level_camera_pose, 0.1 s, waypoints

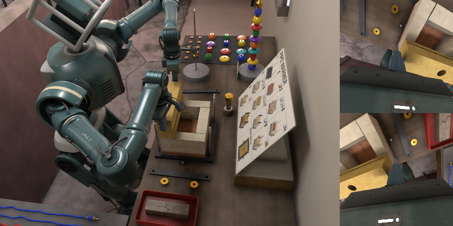R -89 767 763, 0 100 0, -34 0 -94, 0. L -43 769 1033, 1 100 -1, -4 0 -100, 0. Base. Camera 955, -6 68 73, 100 9 0
R478692441500600500466500406000 L489692508501600499496500400000 B500500500

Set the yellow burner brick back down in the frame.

R477692442500600500464500407000 L489692508501600500497500400000
